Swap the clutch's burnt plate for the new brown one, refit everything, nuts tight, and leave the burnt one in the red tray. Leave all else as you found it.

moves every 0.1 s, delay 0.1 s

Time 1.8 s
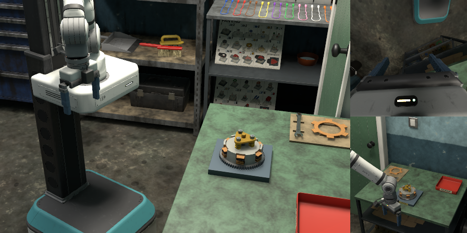C529 R430667564500600499558500582110e420558641

hold
B503500495
B511500482
B521499462
R500501498 B531499442
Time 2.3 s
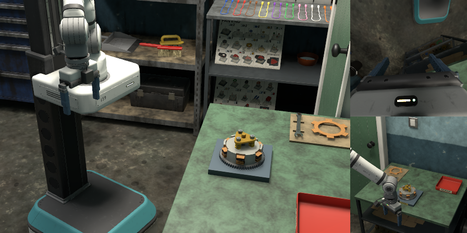C529 R430667562500600499559501581110e421558640

B538498425
R499500500 B542497412
B543496405
R499500500 B540496406
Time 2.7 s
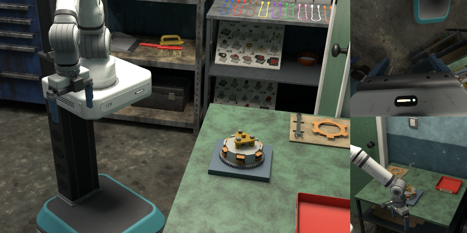C529 R424667550500600500570500571110e426558629

B535494416
B526493434
R500500501 B514493460
R501499502 B506489495
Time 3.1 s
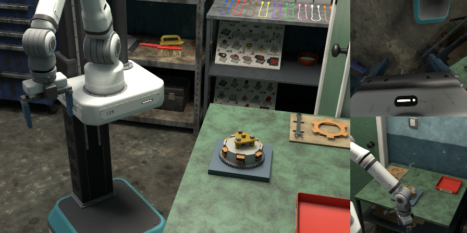C529 R410667542500600500583500555110e428558618

R502500500 B503487516
B506488529
B511488546
B515488564
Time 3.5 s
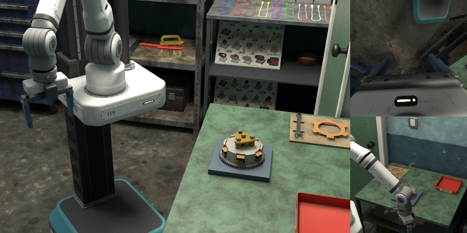C529 R413667540500600499583500556110e430558616

R501500499 B519489584
B522490604
B524492620
R501500500500499500500 B526493631
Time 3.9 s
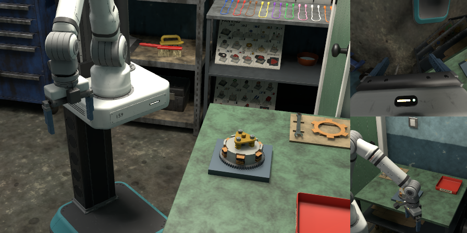C529 R431667533500600499576500565110e438558611

B527495639
R502500500 B528497643
B528497644
B528500639
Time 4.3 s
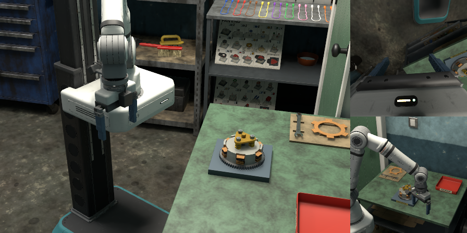C529 R465667529500600499559500581110e453558606

B528503629
B523500618
R495500499 B519502602
B518508573
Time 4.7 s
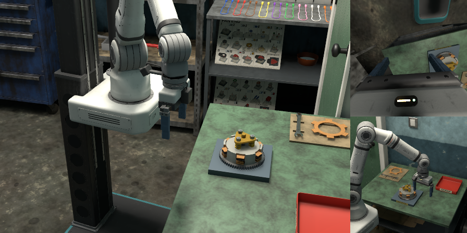C529 R502667533500600500536500593110e471558605

R504500503 B513507558
R497500498 B508507543
R495500497500501500500
hold
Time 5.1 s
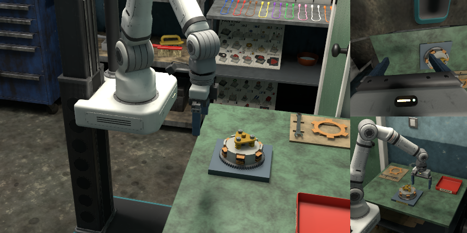C529 R518667538500600500524500597110e481558606

R499500500
hold
hold
hold
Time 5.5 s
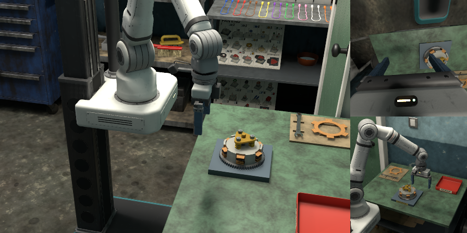C529 R519667538500600499524501597110e482558606

hold
hold
hold
hold
hold
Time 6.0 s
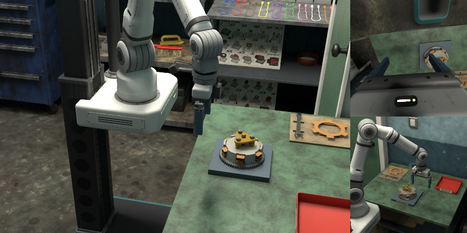C529 R519667538500600499524501597110e482558606

R506502504500511500460 B500500500
R514504510501524500460
R523508517501540500460
R529510521500552500460
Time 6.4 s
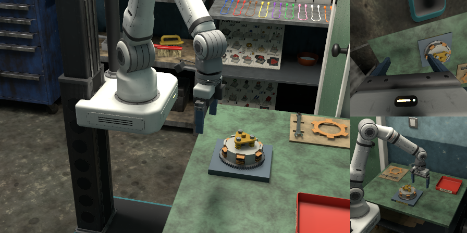C529 R523668541500600500545500589098e483558606

R533511523500560500460
R535511524500562500460
R534511524500561500460
R534511524500561500460
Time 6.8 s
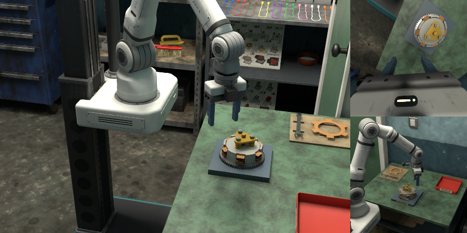C529 R537673550500600500596500527062e488559607

R534511523500562500462
R534511523500562500500
R533512523500561500500
R531514522499561500500
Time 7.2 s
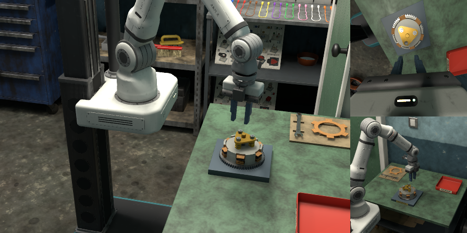C529 R550677560499600500583501444026e496561607

R525519518499562500500
R519524513500560499500
R510523508500549499500
R504519504500535500500
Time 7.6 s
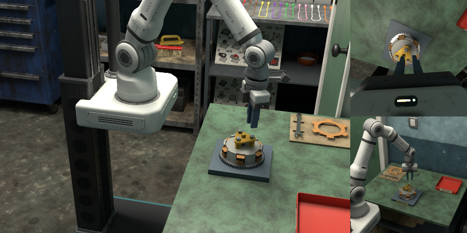C529 R560686566500600500514500401020e504564607

R501511501500519500500
hold
hold
hold
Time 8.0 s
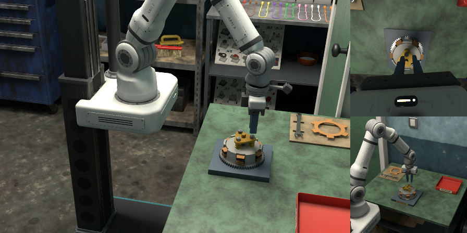C529 R561690567500600500490500400020e508566605

hold
hold
R501508503
R502517506
R501520505
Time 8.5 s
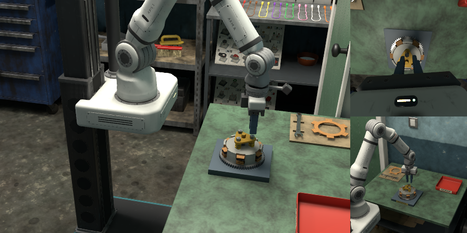C529 R561692568500600500490500400020e508567605

R500516502
R499509500
hold
hold
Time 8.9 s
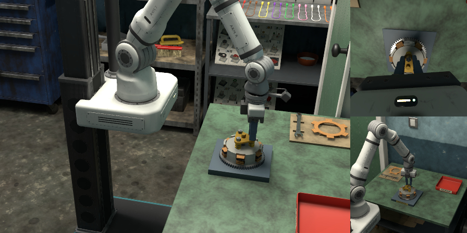C529 R561697568500600500491500400020e512569603

hold
R500500500500500500480
hold
hold
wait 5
